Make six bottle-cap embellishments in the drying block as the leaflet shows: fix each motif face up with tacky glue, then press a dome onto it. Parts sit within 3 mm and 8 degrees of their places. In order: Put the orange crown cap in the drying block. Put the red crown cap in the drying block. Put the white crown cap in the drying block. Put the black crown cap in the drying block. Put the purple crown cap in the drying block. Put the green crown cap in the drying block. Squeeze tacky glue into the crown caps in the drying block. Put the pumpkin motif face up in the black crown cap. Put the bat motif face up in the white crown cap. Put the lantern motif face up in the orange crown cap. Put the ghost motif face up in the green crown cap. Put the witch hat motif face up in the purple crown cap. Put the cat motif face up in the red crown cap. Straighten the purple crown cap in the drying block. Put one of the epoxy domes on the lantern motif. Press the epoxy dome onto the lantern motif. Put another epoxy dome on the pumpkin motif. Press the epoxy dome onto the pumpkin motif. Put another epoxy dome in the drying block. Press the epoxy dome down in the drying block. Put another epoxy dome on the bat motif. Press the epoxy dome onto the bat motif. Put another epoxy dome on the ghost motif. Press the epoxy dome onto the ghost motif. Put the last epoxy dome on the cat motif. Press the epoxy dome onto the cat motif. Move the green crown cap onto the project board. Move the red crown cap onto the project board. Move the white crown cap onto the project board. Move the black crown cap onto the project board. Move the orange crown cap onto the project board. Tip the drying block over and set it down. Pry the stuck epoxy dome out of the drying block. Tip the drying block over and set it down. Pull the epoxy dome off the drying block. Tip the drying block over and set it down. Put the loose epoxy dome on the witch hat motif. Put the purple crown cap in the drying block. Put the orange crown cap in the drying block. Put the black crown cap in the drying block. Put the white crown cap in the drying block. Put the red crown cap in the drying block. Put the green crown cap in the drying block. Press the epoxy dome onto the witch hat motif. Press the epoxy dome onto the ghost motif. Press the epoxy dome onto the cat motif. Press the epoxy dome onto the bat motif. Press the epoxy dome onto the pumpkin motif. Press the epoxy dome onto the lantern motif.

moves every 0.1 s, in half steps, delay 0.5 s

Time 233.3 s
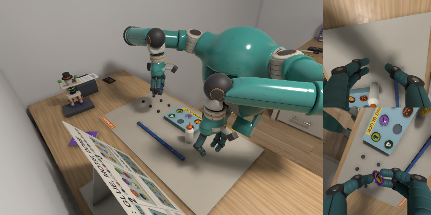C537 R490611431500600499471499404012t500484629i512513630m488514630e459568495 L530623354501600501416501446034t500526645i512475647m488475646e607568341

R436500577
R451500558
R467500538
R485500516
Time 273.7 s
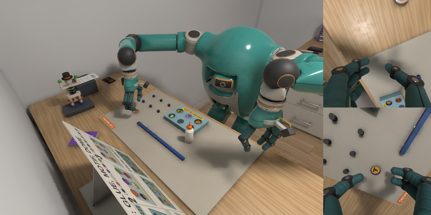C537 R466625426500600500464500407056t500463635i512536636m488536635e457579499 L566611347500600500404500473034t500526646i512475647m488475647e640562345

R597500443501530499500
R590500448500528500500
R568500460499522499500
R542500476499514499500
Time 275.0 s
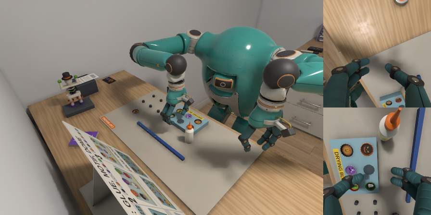C537 R509625400500600500426500433056t500463635i512536636m488536635e470579463 L566611347500600500404500473034t500526646i512475647m488475647e640563345

R500514500
R499506501500502500500
R500502500
hold
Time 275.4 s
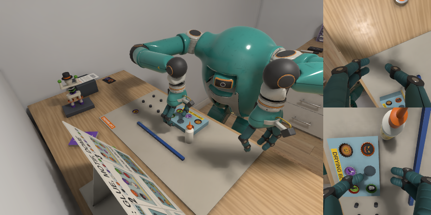C537 R510629401500600500425500433056t500463635i512536636m488536635e470581463 L566611347500600500404500473034t500526646i512475647m488475647e640563345

hold
hold
hold
hold
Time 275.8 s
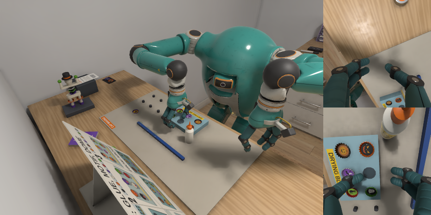C537 R510631401500600500425500434056t500463635i512536636m488536635e470581463 L566611347500600500404500473034t500526646i512475647m488475647e640563345

R500500500500498500500
hold
R500502500
hold
R500502500
hold
R500502500
hold
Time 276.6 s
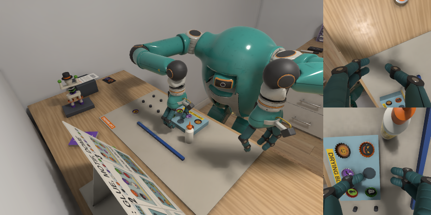C537 R510631401500600500426500433056t500463635i512536636m488536635e470581463 L566611347500600500404500473034t500526646i512475647m488475647e640563345

R500502500
hold
hold
R500502500
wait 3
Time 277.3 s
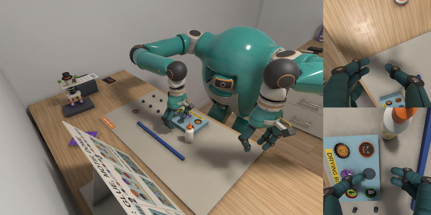C537 R509632401500600500425500433056t500463635i512536636m488536635e470581463 L566611347500600500404500473034t500526646i512475647m488475647e640563345

R500502500
hold
R500502500
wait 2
R497494497t500496504i500503504m500503504
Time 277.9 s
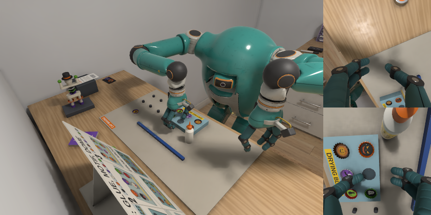C537 R509632401500600500425500433056t500463635i512536636m488536635e470581463 L566611347500600500404500473034t500526646i512475647m488475647e640563345

R496486496t500496505
R497488497t500498503
R499494499t500500501
Rm500500501
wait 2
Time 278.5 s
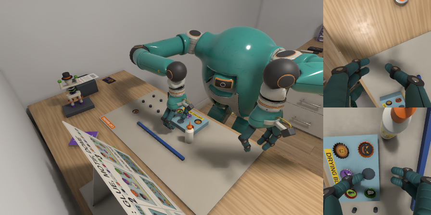C537 R509631400500600500426500433062t500460638i512539639m488538638e470581463 L566611347500600500404500473034t500526646i512475647m488475647e640563345

hold
R500502500499502499500
R500504500
R500504500
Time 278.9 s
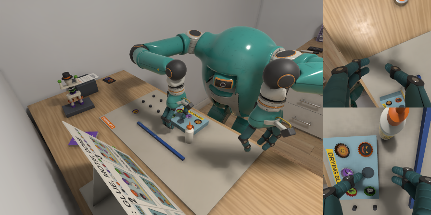C537 R509630400500600500425500433062t500460639i512539640m488539640e470580463 L566611347500600500404500473034t500526646i512475647m488475647e640563345

hold
R500502500
hold
R500502500
hold
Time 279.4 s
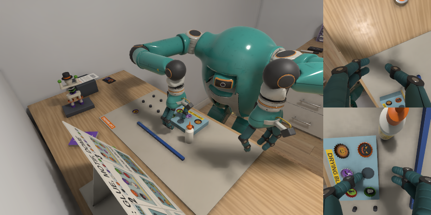C537 R509631400501600499425500434062t500460639i512539640m488539640e469581464 L566611347500600500404500473034t500526646i512475647m488475647e640563345

hold
R500502500
hold
hold
R500500500
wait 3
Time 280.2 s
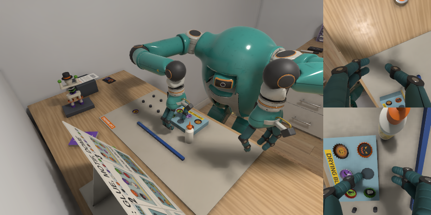C537 R509631400501600500425500434062t500460639i512539640m488539640e469581464 L566611347500600500404500473034t500526646i512475647m488475647e640563345

hold
hold
R499500499
R499498499500500503500
R497498497
R496500496
hold
R499502499
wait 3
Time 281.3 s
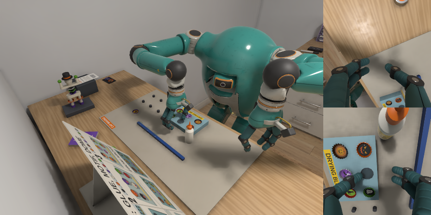C537 R508631399499600500425499434062t500460639i512539640m488539640e470581463 L566611347500600500404500473034t500526646i512475647m488475647e640563345

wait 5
R501500499500498500500
R500500497
hold
R499500499
hold
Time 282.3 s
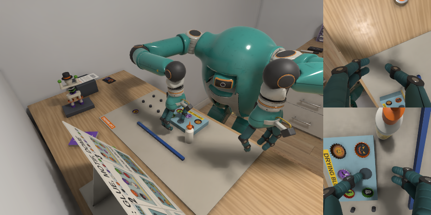C537 R508631399500600500425499434062t500460639i512539640m488539640e470581463 L566611347500600500404500473034t500526646i512475647m488475647e640563345

R499502499
hold
R499502499
hold
R499500499
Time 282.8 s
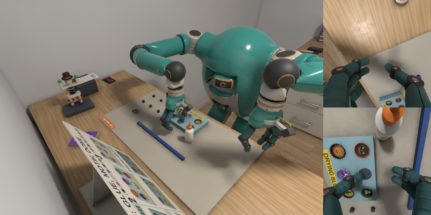C537 R508631399500600500426499433062t500460639i512539640m488539640e470581463 L566611347500600500404500473034t500526646i512475647m488475647e640563345

hold
hold
hold
hold
R499502501500500497500
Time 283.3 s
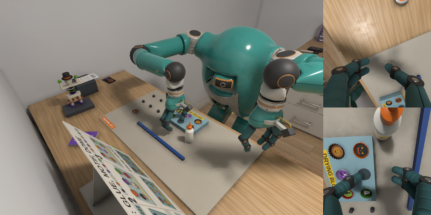C537 R507631398500600500426500433062t500460639i512539640m488539640e470581463 L566611347500600500404500473034t500526646i512475647m488475647e640563345

hold
R497502500
hold
R499500499t500501500
R497500497
hold
Rt500502500
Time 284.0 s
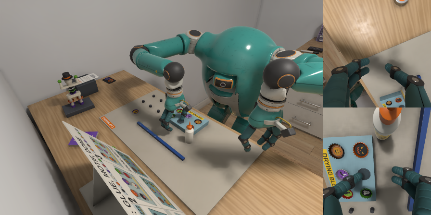C537 R507632399501600500426500433062t500460639i512539640m488539640e470582463 L566611347500600500404500473034t500526646i512475647m488475647e640563345

Rt500503500
hold
hold
R499502499t500503499
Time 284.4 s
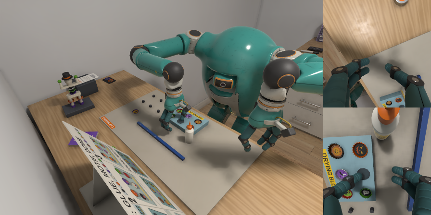C537 R507631398501600500425501433064t500458639i512539640m488539640e470582463 L566611347500600500404500473034t500526646i512475647m488475647e640563345

R497502497500502503500
Rt500504499
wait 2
R499502499
hold
R499502499500498500500
hold
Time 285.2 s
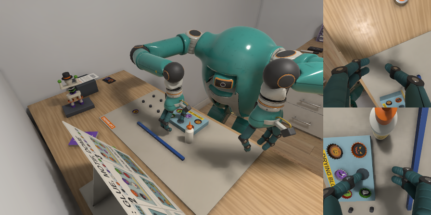C537 R507631398500600500425500434062t500460638i512539640m488539640e470581463 L566611347500600500404500473034t500526646i512475647m488475647e640563345

Rt500501501
hold
Rt500497506i500504506m500504506
R500498500t500496508i500503506m500503506
R499496499t500495508i500503505m500504505
R497498497504500496500t500494506i500501502
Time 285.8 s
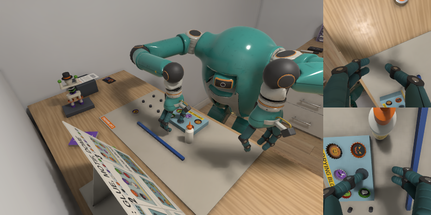C537 R506631398500600500426500433061t500461639i512539640m488539640e470581463 L566611347500600500404500473034t500526646i512475647m488475647e640563345

R496500496508502491500t500493503
R496504496511502488500t500494501
R497504497509500487500t500498498
R499504499505500491500t500501497
R500502500503500497500t500502498
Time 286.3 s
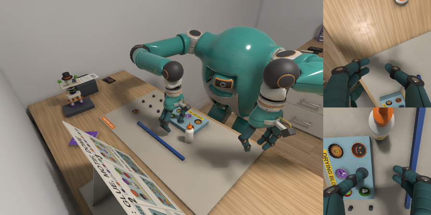C537 R506630397501600501426501433067t500459646i512543646m488543646e470581462 L566611347500600500404500473034t500526646i512475647m488475647e640563345

hold
hold
hold
R500502500
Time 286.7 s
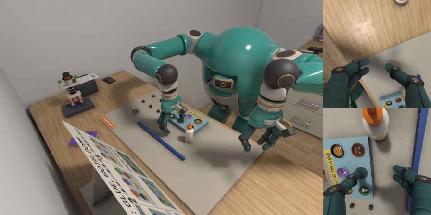C537 R505630397510599508426513434074t500453647i512544646m488544646e471583461 L566611347500600500404500473034t500526646i512475647m488475647e640563345

hold
R500502500
R500502500
hold
R500502500
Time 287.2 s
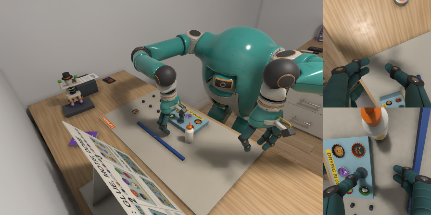C537 R506631397511599509426514434072t500455646i512544646m488544646e471583461 L566611347500600500404500473034t500526646i512475647m488475647e640563345

hold
hold
R500502500
hold
hold
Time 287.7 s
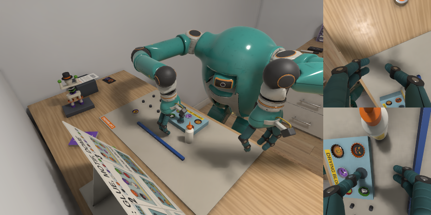C537 R506631397511599509426514434072t500455646i512544646m488544646e471583461 L566611347500600500404500473034t500526646i512475647m488475647e640563345

hold
R500502500
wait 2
R500502500
Rt500501499
hold
R500500500
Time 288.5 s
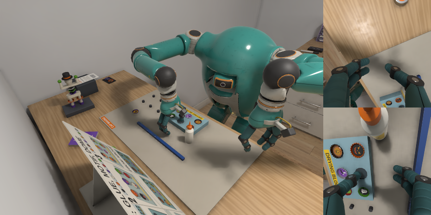C537 R506632397511599509426514434072t500455646i512544646m488544646e471583461 L566611347500600500404500473034t500526646i512475647m488475647e640563345

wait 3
Rt500500501
hold
hold
R500502500501498501500
hold
R499502499
hold
R496502499
Rt500501500
hold
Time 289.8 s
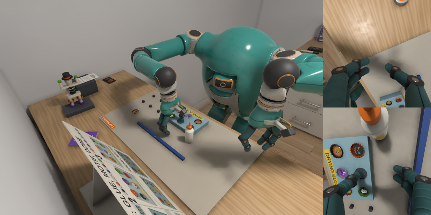C537 R506632397510599509426514434072t500455646i512544646m488544646e472583460 L566611347500600500404500473034t500526646i512475647m488475647e640563345

hold
R499502499t500502500
hold
R499502499
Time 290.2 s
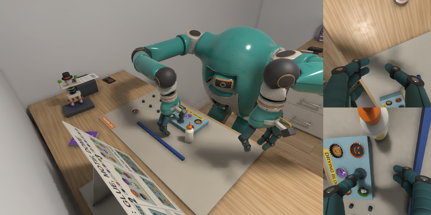C537 R505632397510599510426514434073t500454646i512544646m488544646e472583460 L566611347500600500404500473034t500526646i512475647m488475647e640563345

R497502497
Rt500503499
hold
R500502500497502500500t500504500
hold
R500502500500500500500
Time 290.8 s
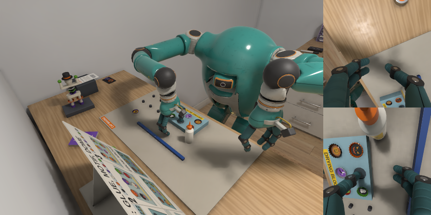C537 R505632396510599510426514434074t500453646i512544646m488544646e472583460 L566611347500600500404500473034t500526646i512475647m488475647e640563345

hold
hold
R500496500t500505496i500496496m500496496
R500490500497502500500t500504500i500497500m500497500
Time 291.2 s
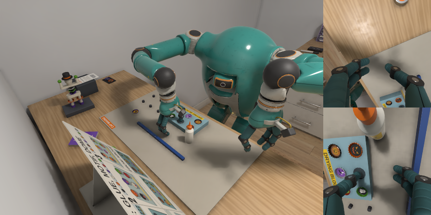C537 R505632396511599509426514434072t500455645i512544646m488544646e472583461 L566611347500600500404500473034t500526646i512475647m488475647e640563345

R504488504487506496500t500505500i500496500m500496500
R509490508476514494500t500504500i500497500m500497500
R507492510470518491500t500499497i500499497m500499497
R505494510467518488500t500498500i500501500m500501500
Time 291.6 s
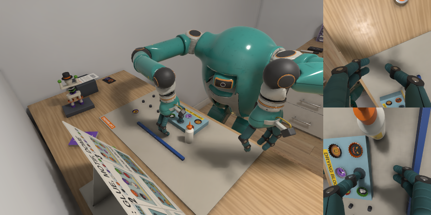C537 R505632397511599509426514434069t500457645i512543646m488543646e472583460 L566611347500600500404500473034t500526646i512475647m488475647e640563345

R506496508466518490500t500501500i500499500m500499500
R506498508464518491500t500499500i500501500m500501500
R506498508467516491500t500503498i500498499m500498499
R506500508471514492500t500503498i500498499m500498499
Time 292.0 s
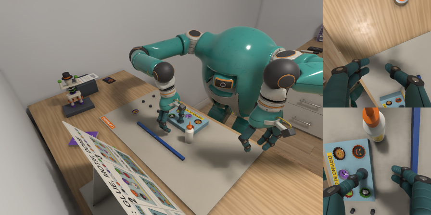C537 R506629397515599493421507440060t500461643i512539644m488539644e467585469 L566611347500600500404500473034t500526646i512475647m488475647e640563345

R503502506477510495500
R503502503483508498500
Rt500496499i500503498m500503498
R501502501
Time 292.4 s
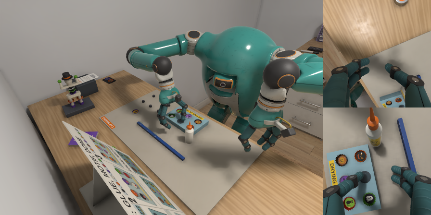C537 R507629399518592465414498450062t500460643i512539644m488539644e461590483 L566611347500600500404500473034t500526646i512475647m488475647e640563345

hold
R500502500t500498500i500501500m500501500
hold
hold
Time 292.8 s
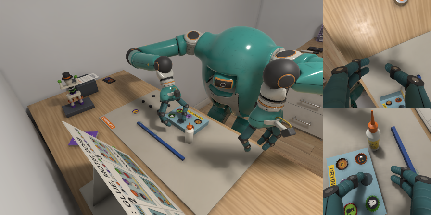C537 R508629399518586453411494455058t500463641i512538643m488538643e459593489 L566611347500600500404500473034t500526646i512475647m488475647e640563345

R500502500
R500504497499500499500
R500506497
hold
R500504500
hold
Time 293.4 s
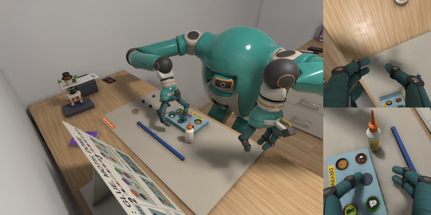C537 R508629399518587453411494455065t500459641i512540642m488540642e459593489 L566611347500600500404500473034t500526646i512475647m488475647e640563345

R500500500
hold
hold
hold
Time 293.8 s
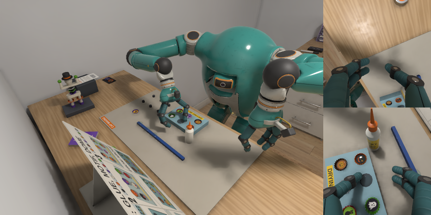C537 R508630399518586453411494455065t500459641i512540642m488540642e459594489 L566611347500600500404500473034t500526646i512475647m488475647e640563345

hold
hold
R501492501500506514500
R503486506501514528500
R504486507500516535500
R503490506500514533500
R500494503501510520500
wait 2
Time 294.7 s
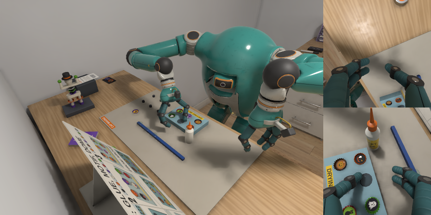C537 R508629399511587452410488458065t500458641i512540642m488540642e460591486 L565611347500600500404500473034t500526646i512475647m488475647e640563345

hold
hold
hold
R500502500
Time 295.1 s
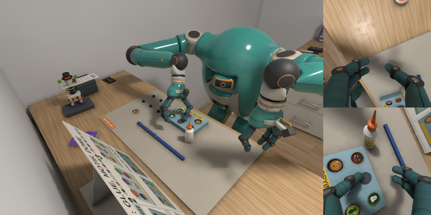C537 R508627400490587452410472466065t500458641i512540642m488540642e461587480 L566611347500600500404500473034t500526646i512475647m488475647e640563345

hold
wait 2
R500502500
hold
hold
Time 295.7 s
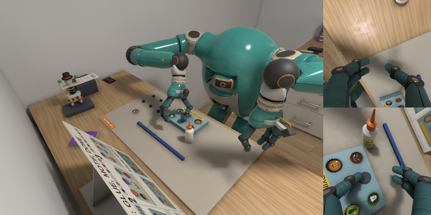C537 R508627400490587453410471466065t500458641i512540642m488540642e461587480 L566611347500600500404500473034t500526646i512475647m488475647e640563345

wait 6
R497500500499500501500
hold
R494500500499498501500
hold
hold
R500500500
R497502500
hold
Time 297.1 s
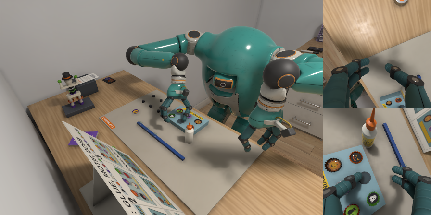C537 R507627400490587452410471466065t500459641i512540642m488540642e461588481 L566611347500600500404500473034t500526646i512475647m488475647e640563345

hold
R500502500
R497502500
hold
hold
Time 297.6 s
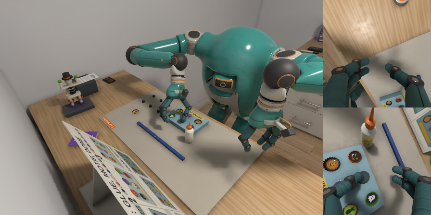C537 R507628400490587452411470466065t500459641i512540642m488540642e461588481 L566611347500600500404500473034t500526646i512475647m488475647e640563345

R500500500
hold
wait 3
Rt500501500
R501502499
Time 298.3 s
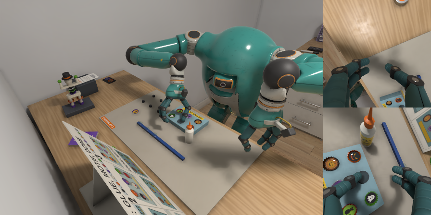C537 R506628400490587452411471466065t500458641i512540642m488540642e461588482 L566611347500600500404500473034t500526646i512475647m488475647e640563345

hold
R501502499500502500500
hold
hold
R500502500
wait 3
